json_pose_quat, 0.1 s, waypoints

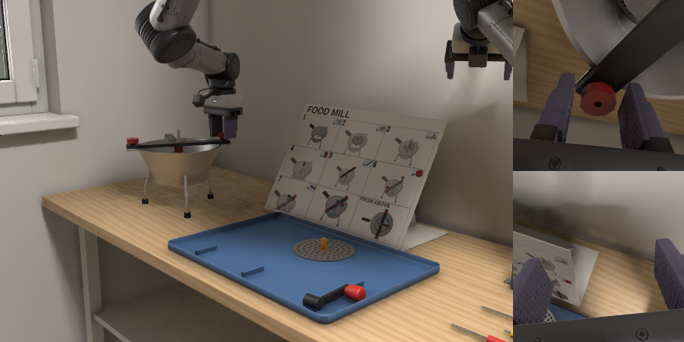R 385 -132 377, 72 -1 -70, -1 -100 0, 94. L 517 493 191, 0 0 -100, 38 93 0, 42. Base. Camera -881 -168 447, 90 37 -23, 37 -93 0
{"right": {"position": [0.385, -0.132, 0.377], "rotation": [0.002, 0.921, -0.003, 0.390], "gripper": 0.094}, "left": {"position": [0.517, 0.493, 0.191], "rotation": [0.002, -0.192, -0.981, -0.001], "gripper": 0.042}, "base": [0.000, 0.000, 0.000]}

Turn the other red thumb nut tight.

{"right": {"position": [0.385, -0.132, 0.376], "rotation": [0.001, 0.922, -0.005, 0.387]}, "left": {"rotation": [0.002, -0.195, -0.981, -0.001], "gripper": 0.016}}
